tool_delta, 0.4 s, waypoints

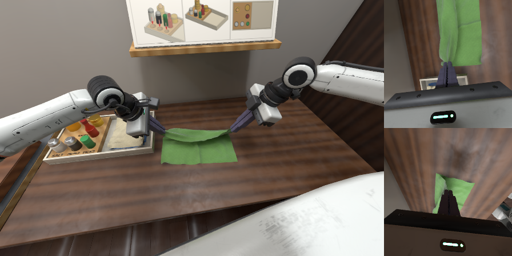R 165 403 353, -35 93 13, 10 18 -98, 2. L -120 416 354, 28 90 34, 10 32 -94, 2. Base. Head -19 49. Camera 1306, 0 75 66, 100 0 0

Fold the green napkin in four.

R508536519491506503498 L499533509484495495502 B500500500 E501500
